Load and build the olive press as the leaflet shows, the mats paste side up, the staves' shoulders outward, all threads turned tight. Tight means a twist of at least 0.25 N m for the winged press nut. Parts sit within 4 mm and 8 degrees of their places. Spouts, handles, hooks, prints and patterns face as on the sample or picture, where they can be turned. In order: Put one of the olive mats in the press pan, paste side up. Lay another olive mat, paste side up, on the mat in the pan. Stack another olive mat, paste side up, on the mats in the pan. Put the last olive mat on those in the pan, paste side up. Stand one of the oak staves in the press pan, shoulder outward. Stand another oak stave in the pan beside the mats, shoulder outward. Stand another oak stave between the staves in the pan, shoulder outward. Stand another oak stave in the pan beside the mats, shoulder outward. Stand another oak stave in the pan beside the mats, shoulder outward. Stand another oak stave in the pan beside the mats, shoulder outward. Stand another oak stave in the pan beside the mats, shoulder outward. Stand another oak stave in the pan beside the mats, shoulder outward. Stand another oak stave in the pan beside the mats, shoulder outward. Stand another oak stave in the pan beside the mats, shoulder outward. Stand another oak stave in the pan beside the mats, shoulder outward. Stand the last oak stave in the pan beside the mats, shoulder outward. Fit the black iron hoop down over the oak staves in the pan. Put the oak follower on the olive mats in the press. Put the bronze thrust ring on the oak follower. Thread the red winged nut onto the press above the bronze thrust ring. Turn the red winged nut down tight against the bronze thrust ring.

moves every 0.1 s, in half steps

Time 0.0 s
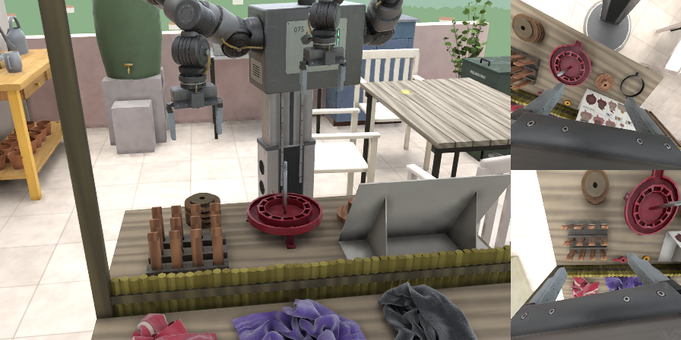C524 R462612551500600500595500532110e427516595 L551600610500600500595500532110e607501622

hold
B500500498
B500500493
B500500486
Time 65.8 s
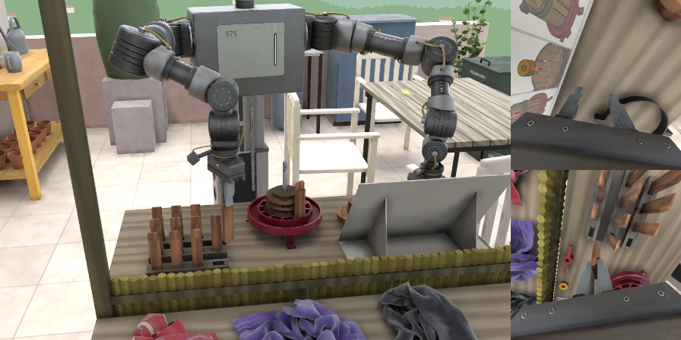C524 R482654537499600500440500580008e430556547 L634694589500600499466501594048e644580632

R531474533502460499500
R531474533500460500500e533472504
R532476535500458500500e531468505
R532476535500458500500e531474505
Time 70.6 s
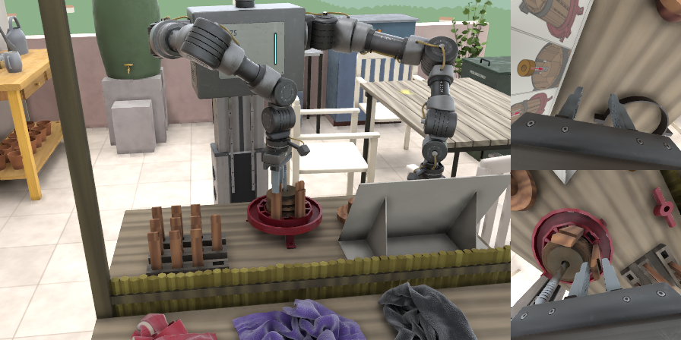C524 R516663571499600500461500408024e471554556 L634694589500600499466501594048e644580632

hold
hold
hold
hold
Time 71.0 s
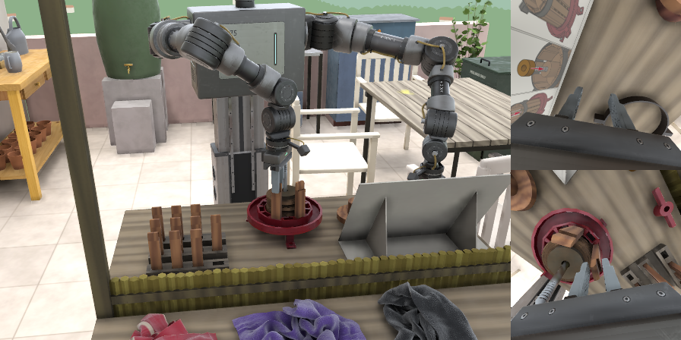C524 R516663571499600500461500408024e471554556 L634694589500600499466501594048e644580632

hold
hold
hold
hold
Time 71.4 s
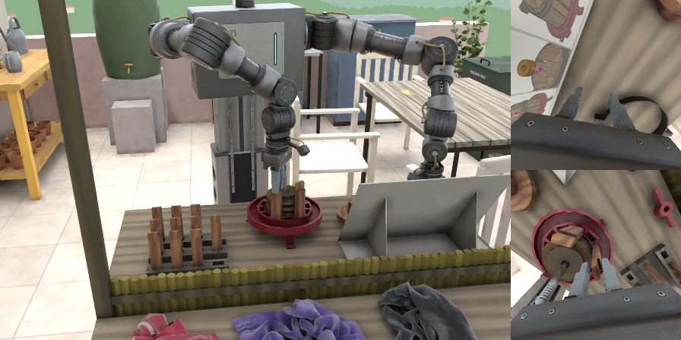C524 R516663571499600500461500408024e471554556 L634694589500600499466501594048e644580632

hold
hold
hold
hold
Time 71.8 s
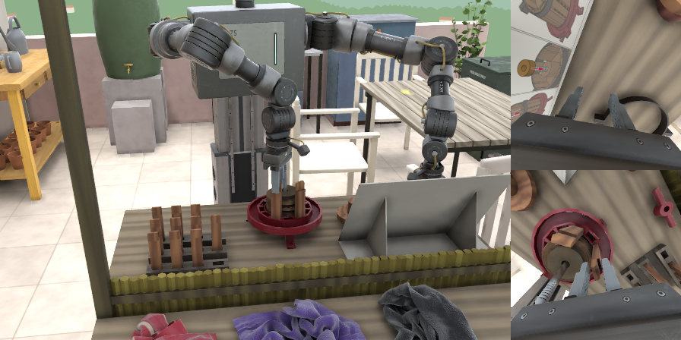C524 R516663571499600500461500408024e471554556 L634694589500600499466501594048e644580632

hold
hold
hold
hold
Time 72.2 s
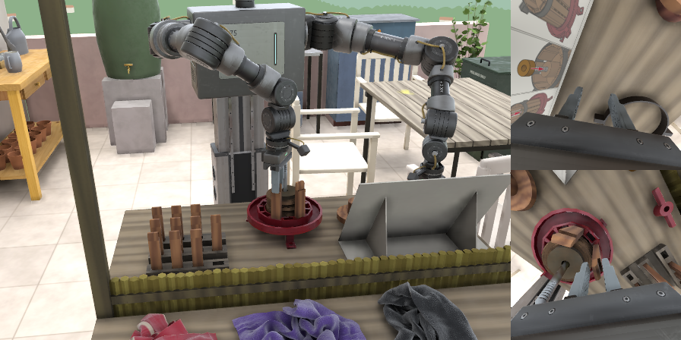C524 R516663571499600500461500408024e471554556 L634694589500600499466501594048e644580632

hold
R498484501
R497464499
R486444492500492500500
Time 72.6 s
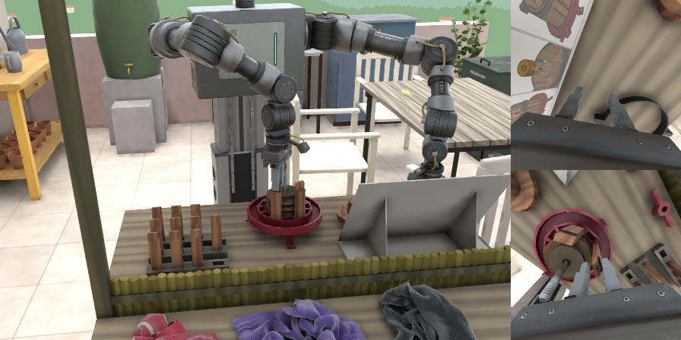C524 R516659571499600500461500408024e471552556 L634694589500600499466500594048e644580632

R469438483500482500500
R441458467500474500500e442450488
R417488454500472500500e423470480
R402514444500472500500e411492475
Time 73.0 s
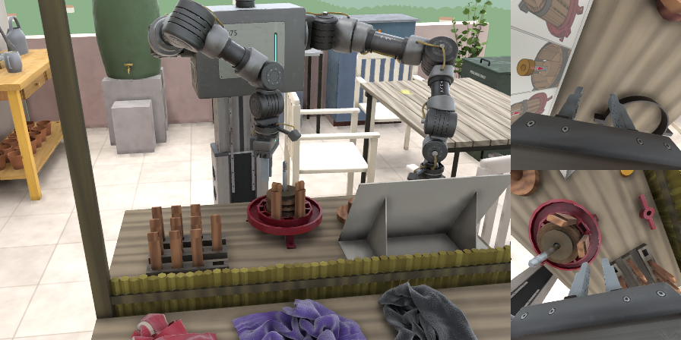C524 R508651567499600500473499404024e460543553 L634694589500600499466501594048e644580632

R400526440502472499500e406512474
R401532442502472499500e396534473
R402534444500474500500e388550475
R405542444500472500500e385566482
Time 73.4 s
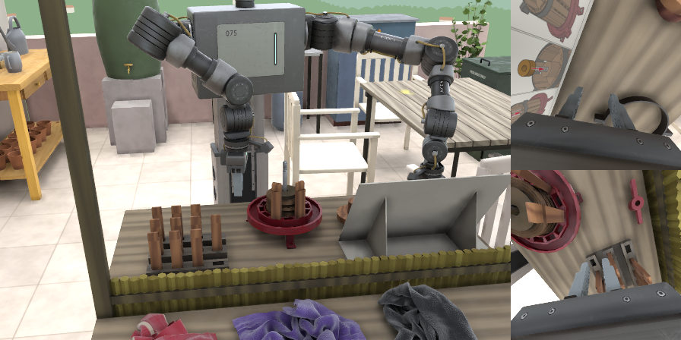C524 R488656555500600500492500400024e439548548 L634694589500600499466501594048e644580632

R412548449500472500500e402566490
R435556464500478500500e432562496
R465556479498486501500e461562497
R487552494498492501500e485558497
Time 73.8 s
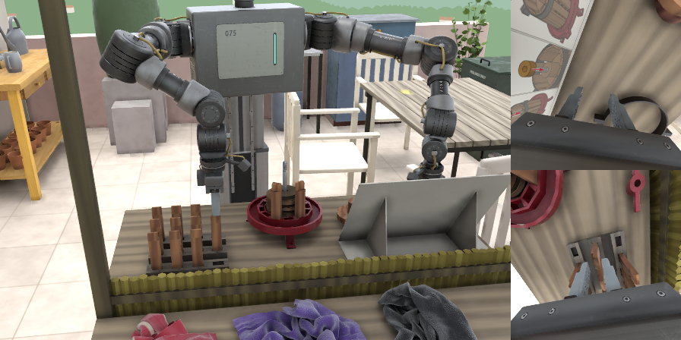C524 R472668546500600500510500400024e424561547 L633694589500600499466501594048e644580632

R499542498
R503524501
hold
R498500501
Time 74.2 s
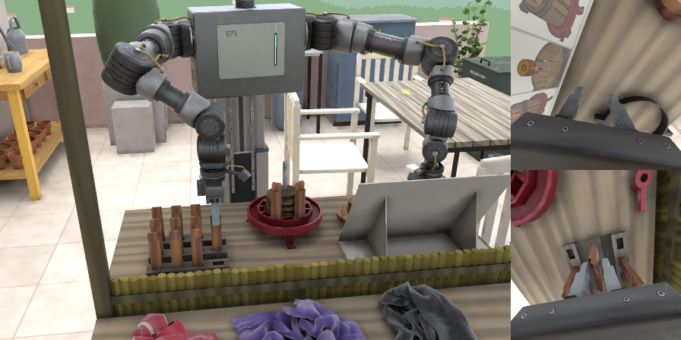C524 R472673546500600500511500401024e424567547 L634694589500600499466500594048e644580632

hold
hold
R500500500500500500476
hold
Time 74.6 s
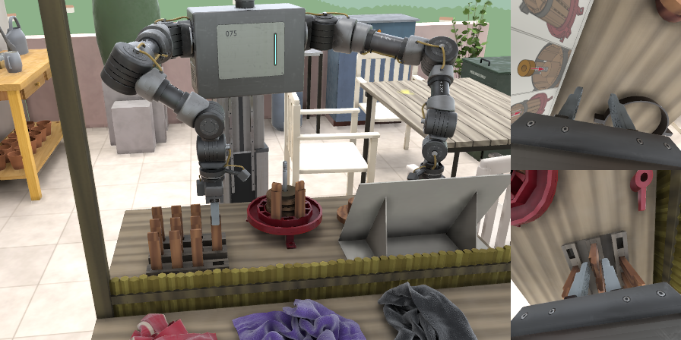C524 R472673546500600500511500401021e423567547 L634694589500600499466501594048e644580632

hold
hold
hold
hold
R500490500
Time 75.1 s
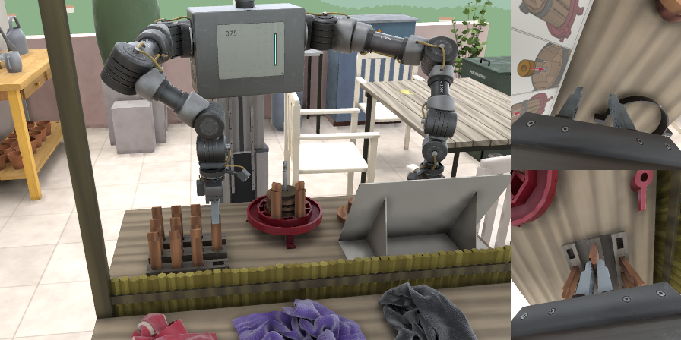C524 R472673546500600500511500401008e423567547 L634694589500600499466501594048e644580632

R500474500
R501458502500504500500
R504450502500512500500
R506450503500522500500
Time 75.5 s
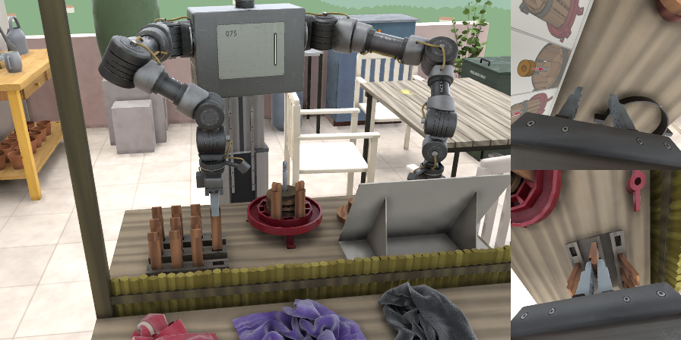C524 R472666546500600500508500400008e422562547 L634694589500600499466500594048e644580632

R513452506502532499500
R519452509500540500500
R526454513500542500500
R530456515500542500500
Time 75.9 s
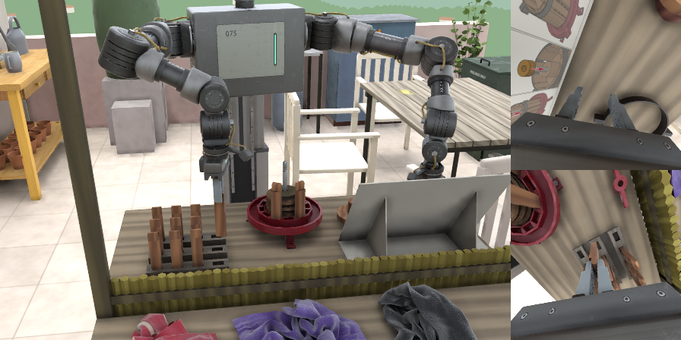C524 R476657548500600500483500402008e423556547 L634694589500600499466500594048e644580632

R531458514500542500500
R534458515500542500500
R535460516500542500500
R535460516500542500500
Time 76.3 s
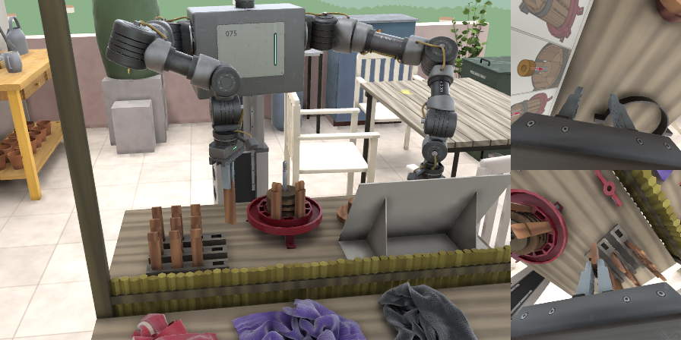C524 R483648551500600500454500411008e428552547 L634694589500600499466501594048e644580632

R536460518501540502500e534474503
R539460519500542500500e535472505
R539462519500542500500e536472507
R540462516500542500500e535468508
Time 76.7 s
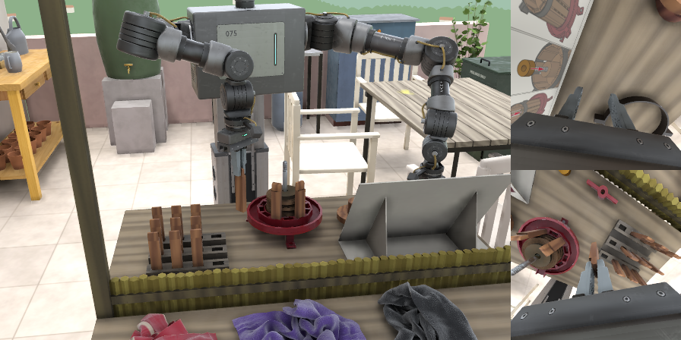C524 R490640554500600500430500428008e435547548 L634694589500600499466500594048e644580632

R541462518502540499500e539458512
R539462519500540500500e538458513
R539462519500542500500
R540462521500542500500
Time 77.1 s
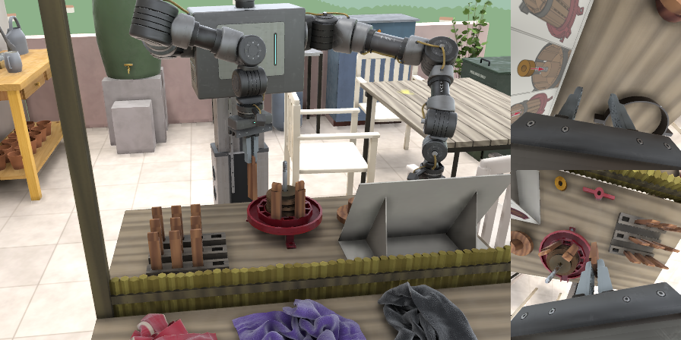C524 R497634557500600500415500448008e443539550 L634694589500600499466501594048e644580632

R542462520500542500500e535476512
R541464518500542500500e539460519
R541462518500542500500e538458522
R539462519500540500500e534468519
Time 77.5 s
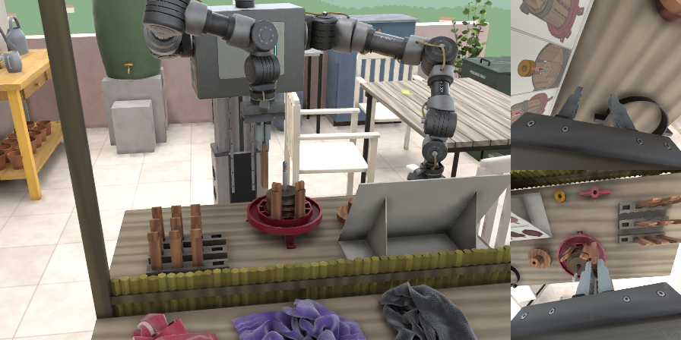C524 R507625562500600500402500479008e450533554 L634694589500600499466501594048e644580632

R540462521500542500500e533478517
R539464519502542499500e533480517
R538466517500542500500e534470522
R534474515500542500500e532470523
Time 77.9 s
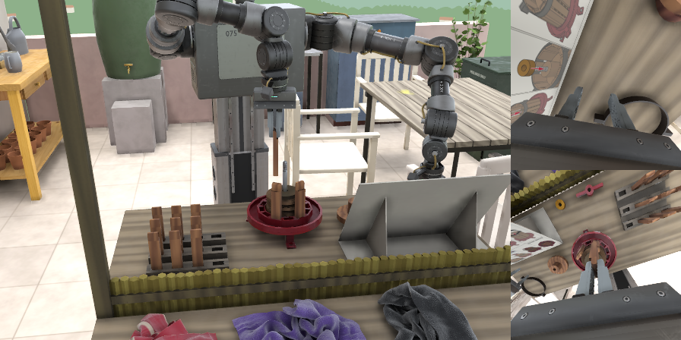C524 R515618565500600500400500508008e457528558 L634694589500600499466501594048e644580632

R530484515500540500500e529484518
R526494513500540500500e524500509
R522504510500542500500e523510503
R518514508500542500500
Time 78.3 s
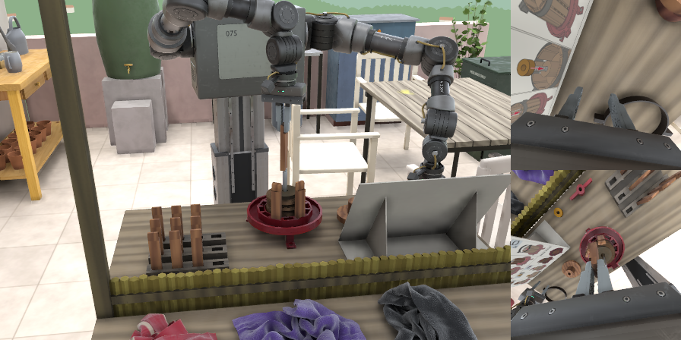C524 R520616568500600500405500532008e463526560 L634694589500600499466501594048e644580632

R516520507500542500500
R513526506500540500500
R510530506500540500500
R507536505500542500500
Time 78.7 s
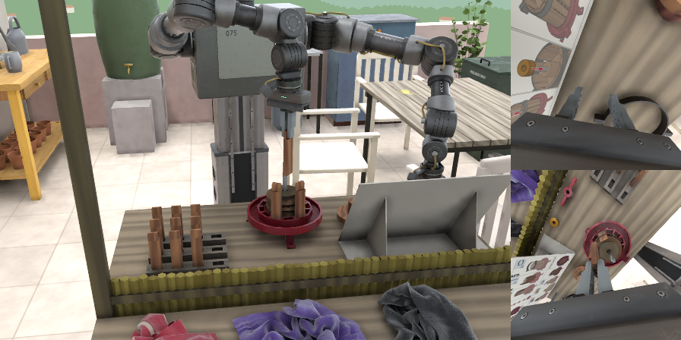C524 R523621569500600500421500561008e466532559 L634694589500600499466501594048e644580632

R506542503499542498500
R504546502499542498500
R503550501500542500500
R501552502500542500500
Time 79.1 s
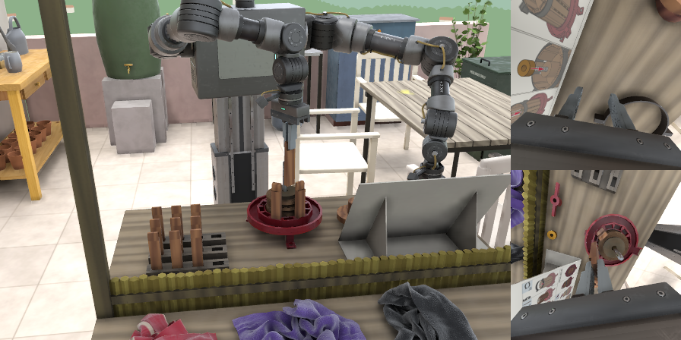C524 R524630570500600500443500582008e468540557 L634694589500600499466501594048e644580632

R501556502500542500500
R500556500500542500500
R500558500500540500500e509546495
R498556501500538500500e507542496
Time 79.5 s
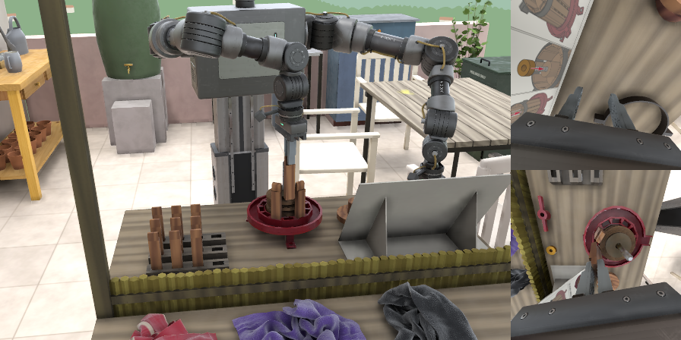C524 R525642570500600500469500595008e470550556 L634694589500600499466501594048e644580632

R498554501500538500500
R500550500500528500500
R500546500499514498500
R500532500
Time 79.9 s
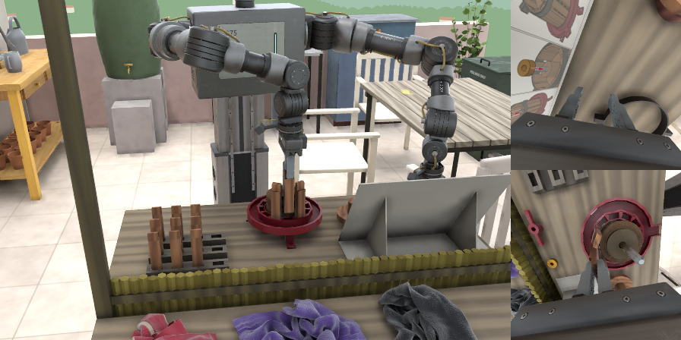C524 R525652570500600500488500599008e471559555 L634694589500600499466501594048e644580632

R498516501
R498502501500500500500
hold
R500498500
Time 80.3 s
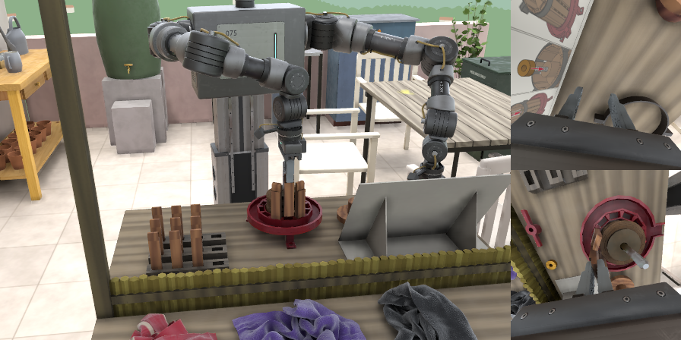C524 R524654570500600500488500599008e471560555 L634694589500600499466501594048e644580632

R500500500
R498506501
R498514504
R499522503
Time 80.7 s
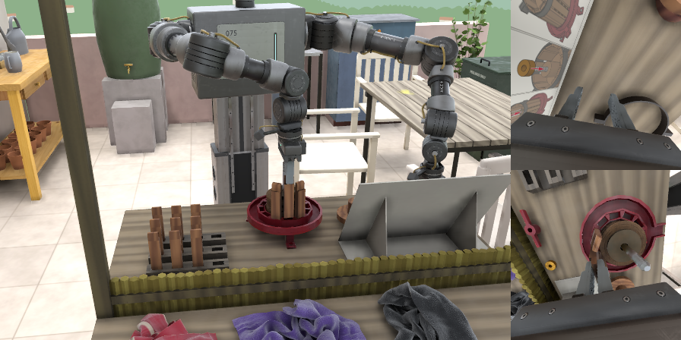C524 R524656570500600500488500599008e471561555 L634694589500600499466501594048e644580632

R499526503501500502500
R500530500
R500530500500500500516
R498520501
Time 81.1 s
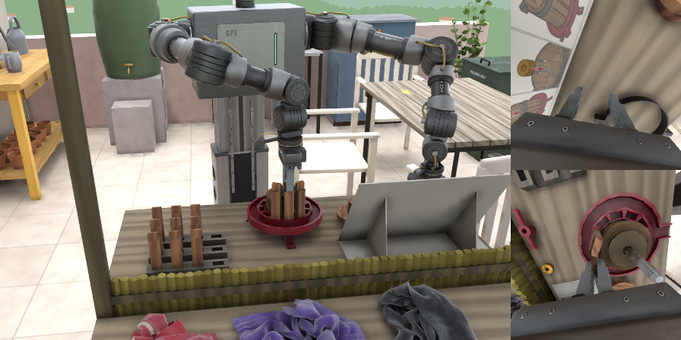C524 R525661570500600500488500599008e472566555 L634694589500600499466501594048e644580632

hold
hold
hold
R500500500
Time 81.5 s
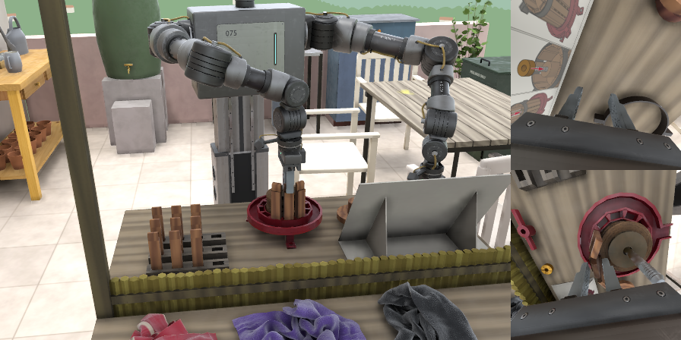C524 R524662570500600500489500599024e472566555 L634694589500600499466501594048e644580632

hold
hold
hold
R500482500
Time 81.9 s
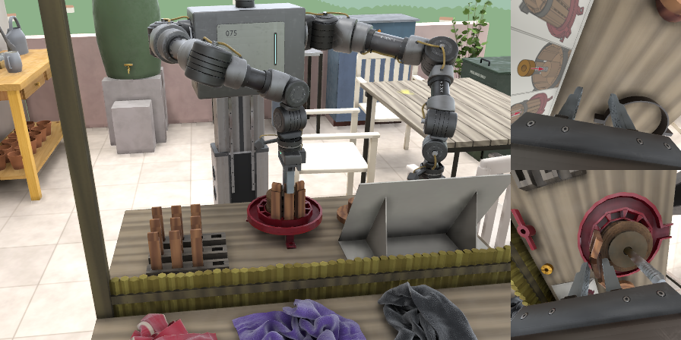C524 R524662570500600500489500599024e472566555 L634694589500600499466501594048e644580632

R497464499
R485446490e483452494
R467440480e465448488
R439454459
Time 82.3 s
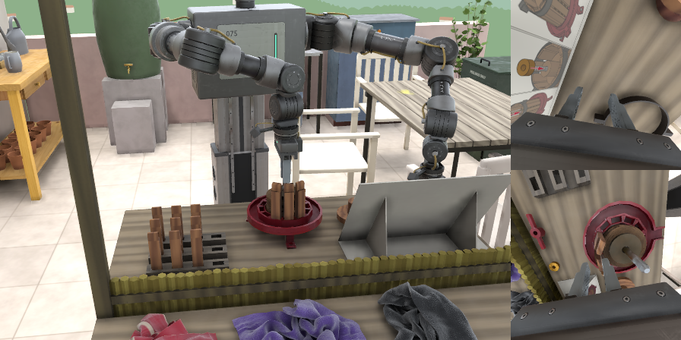C524 R522653568500600500488500599024e468558554 L634694589500600499466500594048e644580632

R416480443
R401504433
R401514433
R403518434e404502482
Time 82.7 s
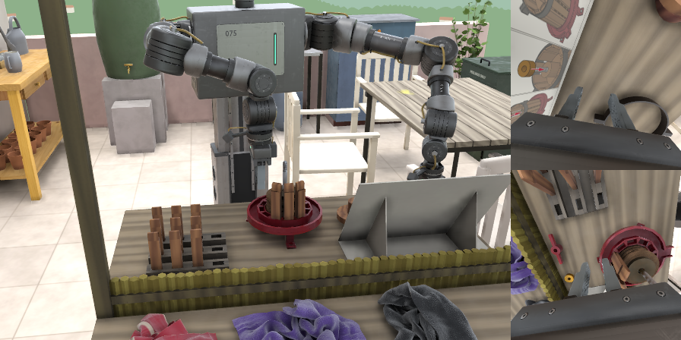C524 R501652555500600500489500599024e449557548 L634694589500600500466500594048e644580632

R404520436e408500489
R404520436
R402524435
R403526434
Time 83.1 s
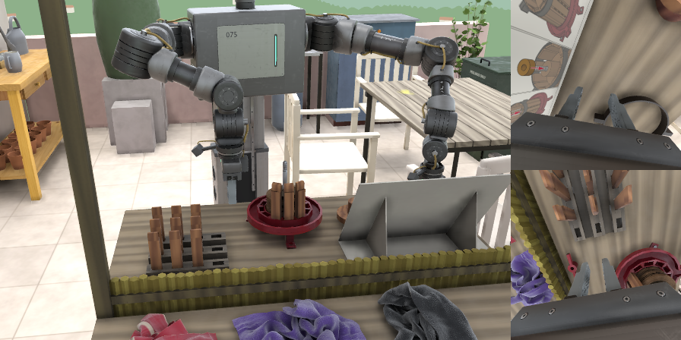C524 R482657541500600500488500599024e430558547 L634694589500600499466501594048e644581632

R404530436
R408532438e434516506
R416538443498500501500e446518506
R439546459e468526505
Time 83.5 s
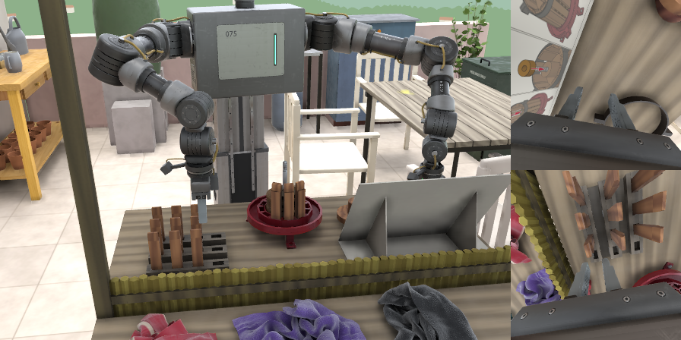C524 R465663531500600500488500599024e416561548 L634694589500600499466501594048e644580632

R466550478e488528500
R488548491
R496540498
R502522499
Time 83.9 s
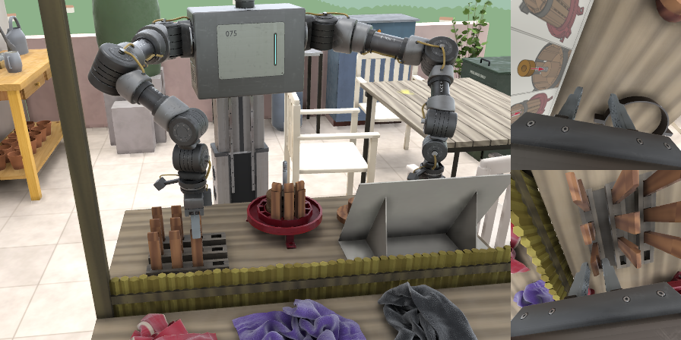C524 R461672527500600500488500599024e415567548 L634694589500600499466500594048e644580632

R501510502
hold
hold
R500498500
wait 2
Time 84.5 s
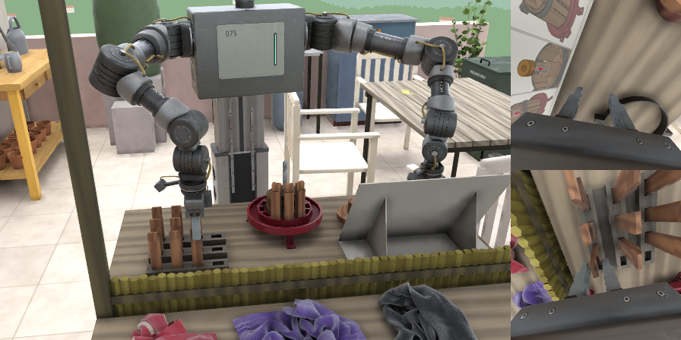C524 R461673528500600500488500599024e415568548 L634694589500600499466500594048e644580632

R500498500
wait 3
R497500499
R496502498502500499476
R496502498
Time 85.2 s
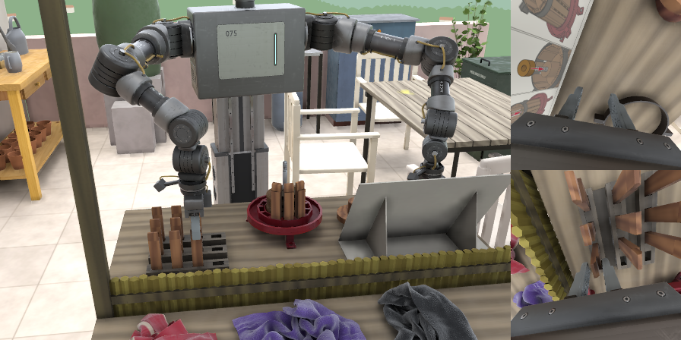C524 R461673527500600500488500599024e415568548 L634694589500600499466501594048e644580632

hold
hold
hold
hold
R498496501
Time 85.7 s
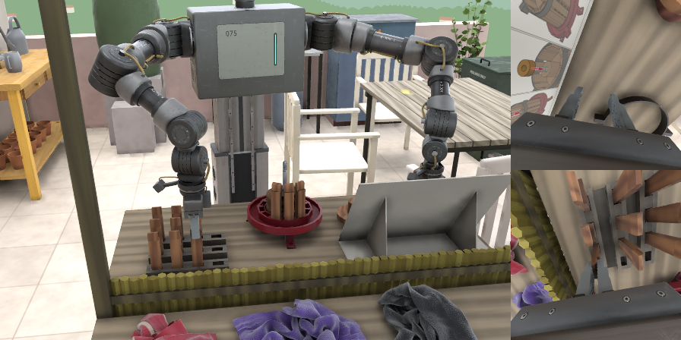C524 R460673527500600500488500599008e415568548 L634694589500600499466501594048e644580632

R498482501
R500466500
R504448502500490500500
R507438508500478500500
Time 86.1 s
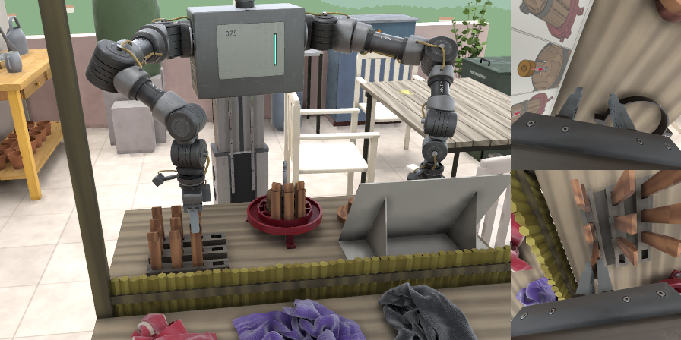C524 R460668527500600500486500599008e414564548 L634694589500600499466500594048e644580632

R516442516500468500500
R525452527501462502500
R536462537501460502500
R541466543500460500500e530466499
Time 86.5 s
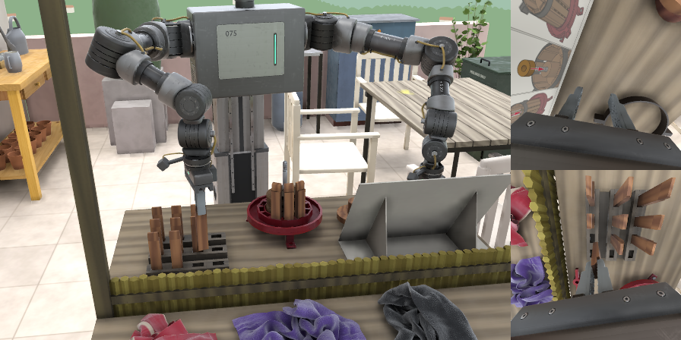C524 R465657532500600500462500593008e416556548 L634694589500600499466501594048e644580632

R543470546500460500500
R544470548500460500500
R543470546500460500500
R543472546500460500500
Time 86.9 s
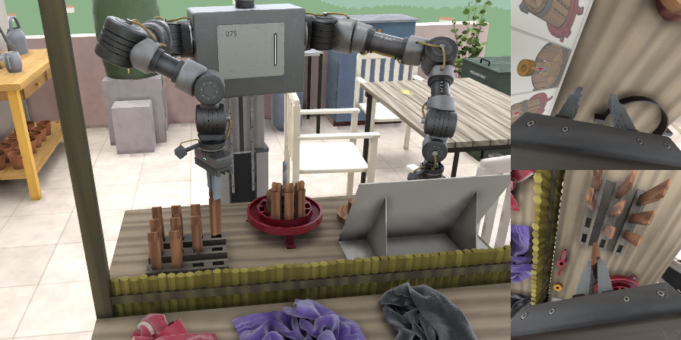C524 R474651541499600500438500579008e422551548 L634694589500600499466501594048e644580632

R545470545500458500500
R545470545502458499500
R543470546502460499500
R543470546500460500500
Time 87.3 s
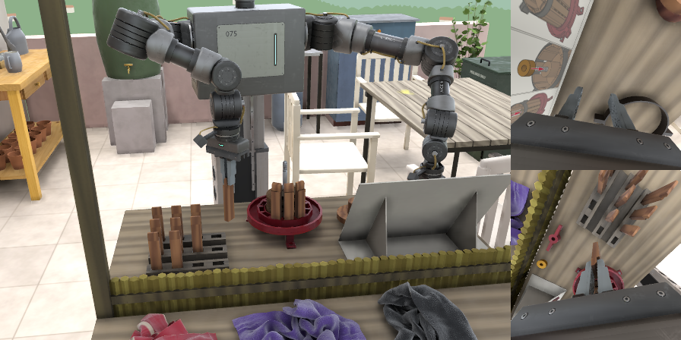C524 R483645551500600500418500557008e430546548 L634694589500600499466500594048e644580632

R543472546500460500500e552466509
R543472546500460500500e553466511
R544470548500460500500e547474509
R546470547500460500500e548478511
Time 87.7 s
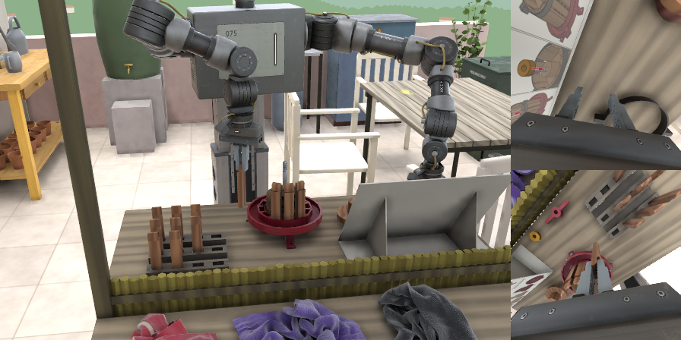C524 R492639560500600500405500532008e440540550 L634694589500600499466500594048e644580632

R545470545500460500500e550474515
R543470546502458499500
R543470546502458499500
R542474545500460500500
